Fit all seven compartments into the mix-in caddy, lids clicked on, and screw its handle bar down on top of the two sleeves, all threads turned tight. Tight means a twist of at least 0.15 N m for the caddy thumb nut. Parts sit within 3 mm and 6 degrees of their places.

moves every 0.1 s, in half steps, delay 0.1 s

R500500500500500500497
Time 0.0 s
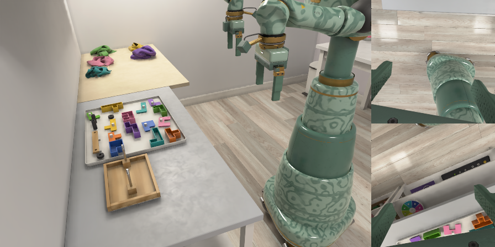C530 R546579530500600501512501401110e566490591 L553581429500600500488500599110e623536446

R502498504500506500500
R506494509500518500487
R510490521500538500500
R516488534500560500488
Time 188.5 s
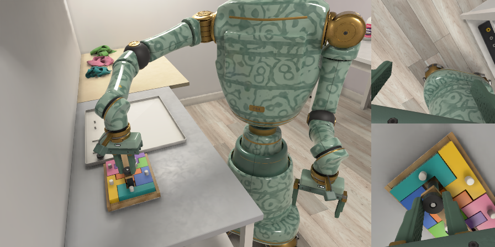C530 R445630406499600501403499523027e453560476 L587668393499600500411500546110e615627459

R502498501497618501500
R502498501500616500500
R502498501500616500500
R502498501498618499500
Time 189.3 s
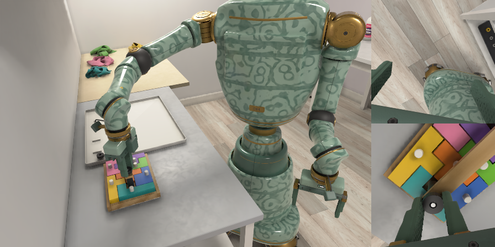C530 R445630406499600500537500593027e454566477 L587668393499600500411499546110e615627459

R503498499498616499500
R503498499498616499500
R503500499498618499500
R502500501498618499500
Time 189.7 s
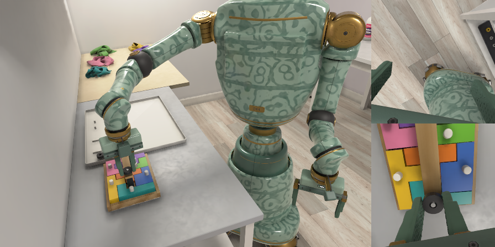C530 R445630406499600501595501532027e454568477 L587668393499600500411500546110e615627459

R502500501498608499500
R500500500498568499500
hold
R500498500500504500500
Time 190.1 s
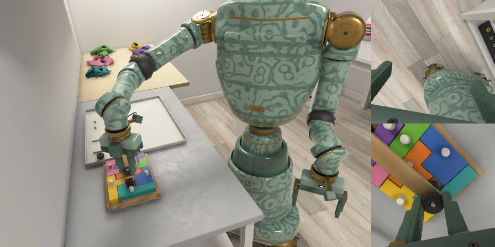C530 R445630406499600500596501471027e455571477 L588668393499600500411499546110e615627459

hold
hold
R500498500500452500510
R500498500500404500500
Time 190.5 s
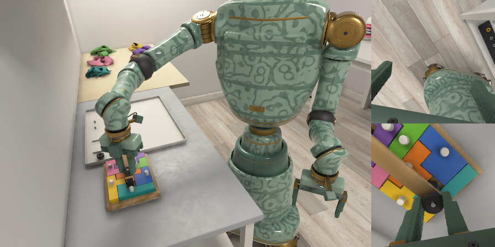C530 R445630406499600501596501474027e455571477 L588668393499600500411500546110e615627459

R502500501500384500500
R502500501500382500500
R502498501500382500500
R500498500500384500500
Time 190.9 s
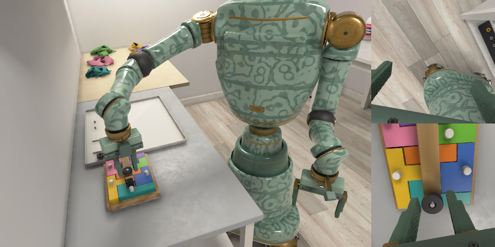C530 R445630406499600500584500555037e454568477 L588668393499600500411500546110e615627459

R500498500499384502500
R500498500499384502500
R502498501502382501500e500494500
R499498502502382501500
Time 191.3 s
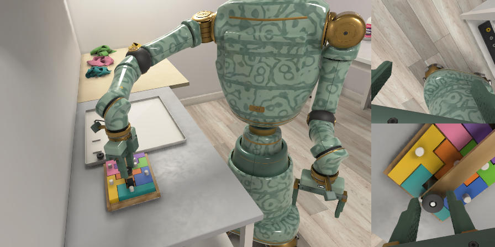C530 R445630406499600500513500599037e454565477 L588668393499600500411500546110e615627459

R500500500500384500500
R500498500500384500500
R502498501500384500500
R500498500500382500500
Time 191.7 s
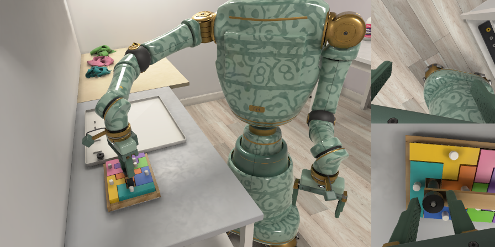C530 R445630406499600500433499575037e453563476 L588668393499600500411500546110e615627459

R499500502500384500500
R500498500500384500500
R502498501500384500500
R502498501500384500500
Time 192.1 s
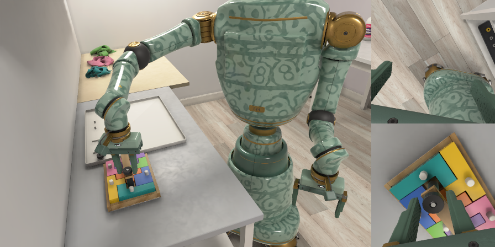C530 R445630406499600500400499498037e453561476 L588668393499600500411500546110e615627459

R500498500499382502500
R500500500500384500500
R502500501502384501500
R502498501502382501500
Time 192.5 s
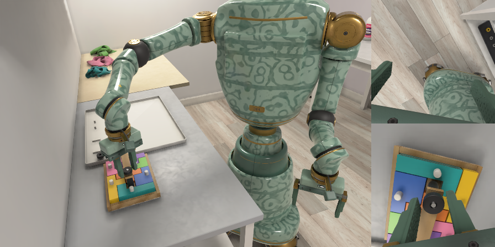C530 R445630406499600500436500423037e453559476 L588668393499600500411499546110e615627459

R502498501500382500500
R500498500500384500500
R500498500500384500500
R500498500500400500486
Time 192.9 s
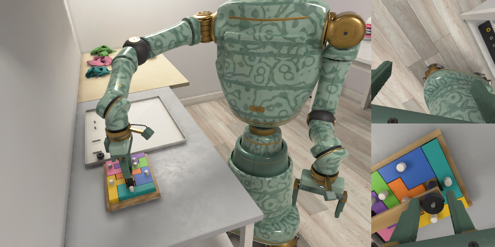C530 R445630406499600500517500401037e453557475 L588668393499600500411500546110e615627459

R500500500500478500500
R502500501500564500500
R502500501500608500500
R502500501500618500500
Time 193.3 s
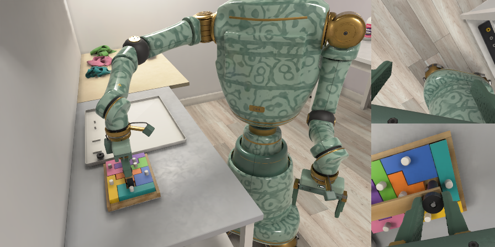C530 R445630406499600500514500401027e453556475 L587668393499600500411500546110e615627459

R502500501498618499500
R502500501498616499500
R502500501498616499500
R502500501498616499500e499518502
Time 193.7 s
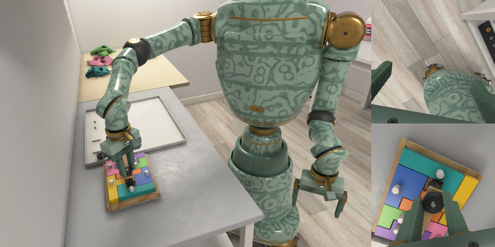C530 R445630406499600500434499425027e453557475 L588668393499600500411500546110e615627459

R502500501498618499500
R502500501498616499500
R502500501498616499500
R502500501500618500500
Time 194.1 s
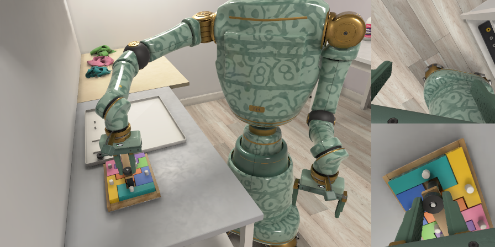C530 R445630406499600500400499500027e453560476 L587668393499600500411500546110e615627459

R502500501500618500500
R502500501498618499500
R502500501498616499500
R502500501499616497500
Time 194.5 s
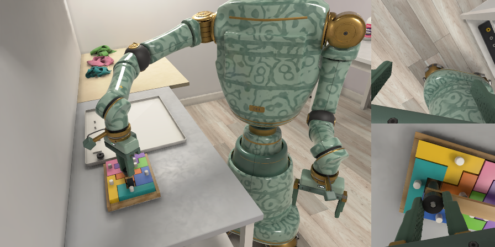C530 R445630406498600500435499576027e453562476 L587668393499600500411499546110e615627459

R502500501499616497500
R502500501498618499500
R502500501498618499500
R502500501498616499500
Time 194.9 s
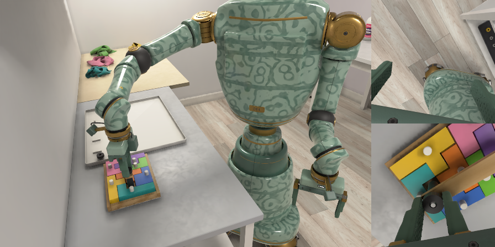C530 R445630406499600500515500599027e454565477 L588668393499600500411500546110e615627459

R502500501500618500500
R502500501500618500500
R502500501498616499500
R502500501498616499500e506522502
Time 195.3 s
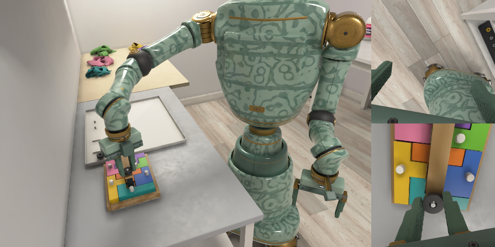C530 R445630406499600501585501552027e454567477 L588668393499600500411499546110e615627459

R502500501498616499500
R502500501498608499500
R502500501498568499500
R502500501500526500500
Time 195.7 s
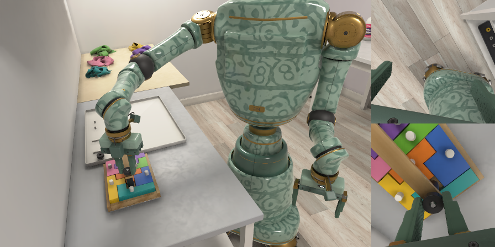C530 R445630406499600500597501476027e455571477 L588668393499600500411499546110e615627459

hold
hold
R500500500500452500510
R500500500500404500500
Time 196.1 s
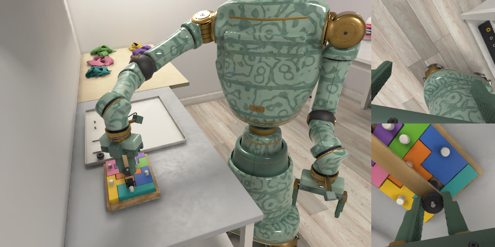C530 R445630406499600500597501475027e455572477 L587668393499600500411499546110e615627459

R500498500500386500500
R500498500502384501500
R502498501502384501500
R502498501500384500500
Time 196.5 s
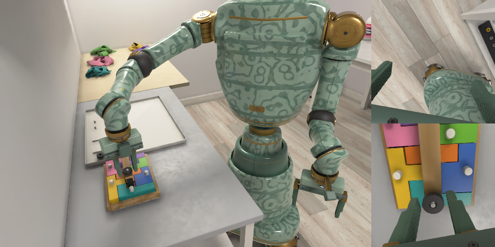C530 R445630406499600500583501555037e455569477 L588668393499600500411500546110e615627459

R500498500500384500500
R500498500500384500500
R500498500500382500500
R502498501500382500500
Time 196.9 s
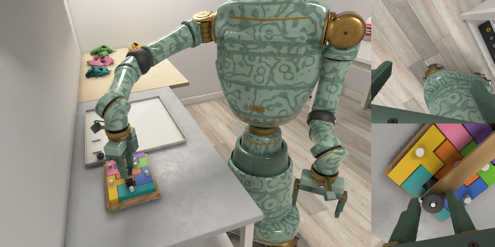C530 R445630406499600500513500599037e454566477 L588668393499600500411500546110e615627459

R502498501500384500500
R502498501502386501500
R500498500499384502500
R500498500500382500500
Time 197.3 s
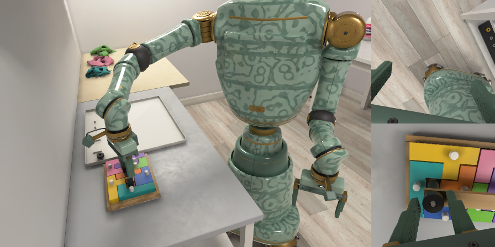C530 R445630406499600501433499575037e454563476 L588668393499600500411500546110e615627459

R499500502500384500500
R500498500500384500500
R502498501500384500500
R502498501500384500500
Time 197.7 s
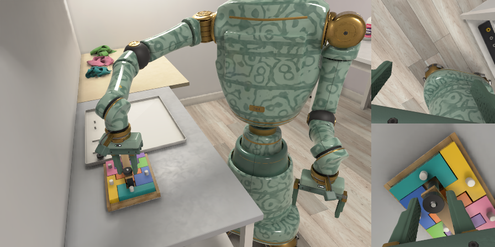C530 R445630406499600500400499498037e453560476 L588668393499600500411499546110e615627459

R500500500500384500500
R500500500500382500500
R500498500502382501500
R502498501502384501500
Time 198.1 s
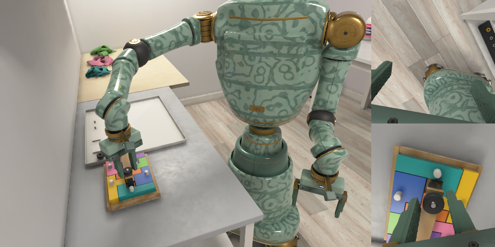C530 R445630406499600500436500423037e453558475 L588668393499600500411499546110e615627459

R502498501500384500500
R502498501500384500500
R499498502500384500500
R500498500500398500485
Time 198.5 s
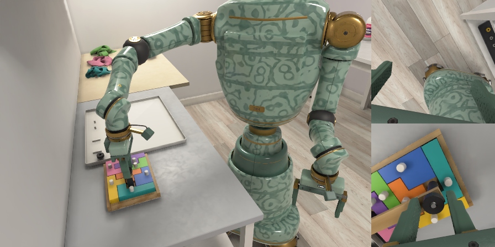C530 R445630406499600500516500401037e453556475 L588668393499600500411500546110e615627459

R500500500500478500500
R500500500500566500500e499512502
R500500500500610500500
R500500500500616500500
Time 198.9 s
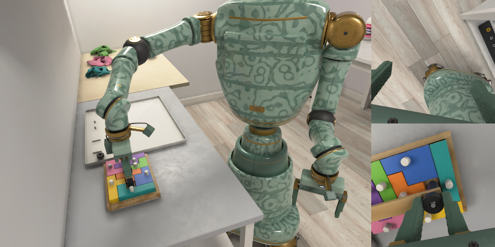C530 R445630406499600500514500401027e453556475 L588668393499600500411500546110e615627459

R500500500498618499500
R502500501498618499500
R502500501498616499500
R502500501500616500500
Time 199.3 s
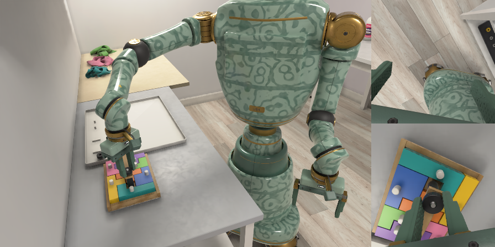C530 R445630406499600500434500425027e453558475 L588668393499600500411499545110e615627459

R502498501500616500500
R502498501500616500500
R501498503498616499500
R502498501498616499500
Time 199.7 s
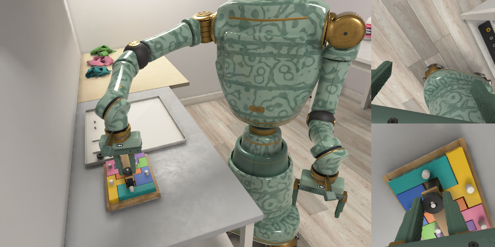C530 R445630405499600501400499501027e453560475 L587668393499600500411500546110e614627459

R502498501500616500500
R503498502500618500500
R503498502500616500500
R503498502498618499500
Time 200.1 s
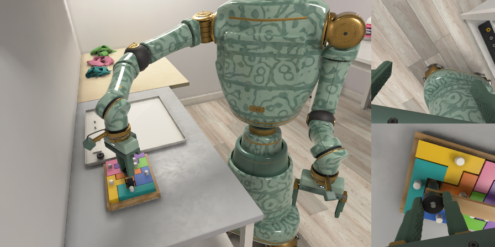C530 R445630406499600500436499577027e453562476 L587668393499600500411500546110e614627459

R503498502498616499500
R503498502499618497500e503520502
R503498502499616497500
R502498501498618499500
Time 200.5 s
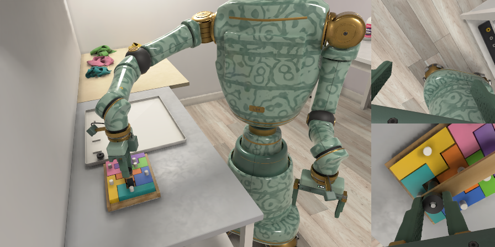C530 R445630406499600500516500599027e454565477 L587668393499600500411499545110e615627459

R502498501500618500500
R502498501500612500500
R500498500500490500500
hold
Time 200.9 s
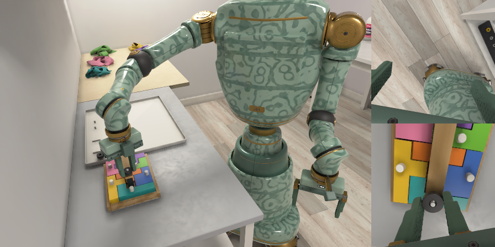C530 R445630405499600500578501562028e454568477 L588668393499600500411499546110e615627459

hold
hold
hold
R499498502499514502492
R499498502499528502500
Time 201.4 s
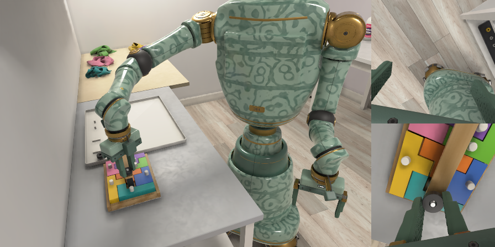C530 R445630406499600500561500580026e454567477 L588668393499600500411499546110e615627459

R499500502500536500500
R502500501500536500504
R502500501500524500500
hold
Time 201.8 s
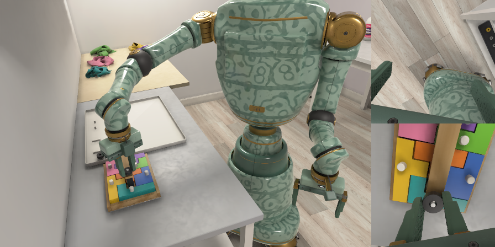C530 R445630406499600500576501565026e454568477 L588668393499600500411499546110e615627459

hold
hold
hold
R499500502500502500514
hold
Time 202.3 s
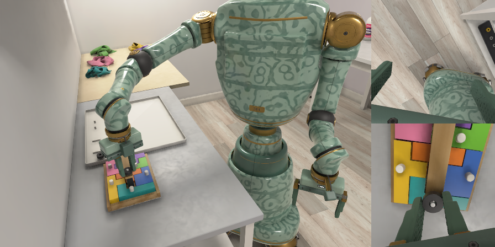C530 R445630406499600500578501562026e454568477 L588668393499600500411499546110e615627459

R500498500
hold
hold
hold
R502480501
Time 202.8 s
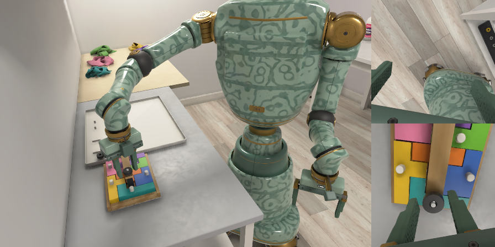C530 R445630406499600500579501561040e454568477 L588668393499600500411499546110e615627459

R501460503500498500500
R493456510500490500500
R484464521500476500500
R469478540500452500500
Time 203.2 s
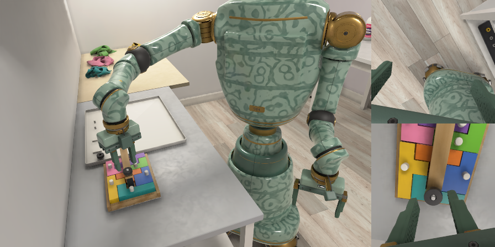C530 R444623407499600500576501565040e453565478 L588668393499600500411499546110e615627459

R457490555500432500503
R448502569500418500500
R444510574500410500500
R442516577502404501500
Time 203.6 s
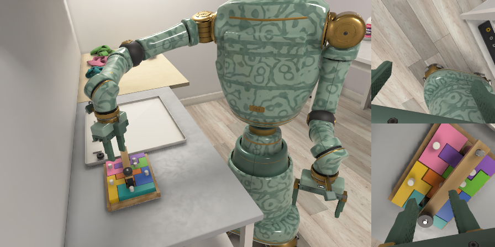C530 R435622419499600500533501594043e446561488 L588668393499600500411499546110e615627459

R439522577502404501500
R441528576500406500500
R442536577500406500500
R442542577502404501500
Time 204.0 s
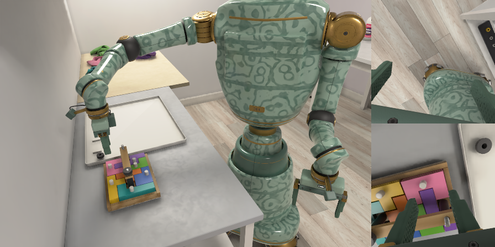C530 R422627435499600499465500594043e440560503 L588668393499600500411499546110e615627459

R442548577502404501500
R446548572502412501500
R451546564500422500500
R466536545500442500500
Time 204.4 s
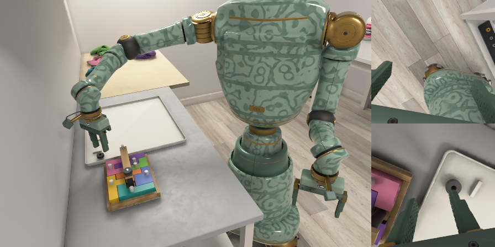C530 R410638451499600500414499552043e439562513 L588668393499600500411499546110e615627459

R479528529502464501500
R491516513500482500500
hold
R500498500
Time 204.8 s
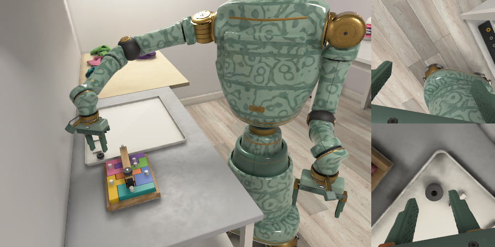C530 R406643456500600500404500530043e439564516 L588668393499600500411499546110e615627459

hold
hold
R500502500
R500508500502502501500
R498516499
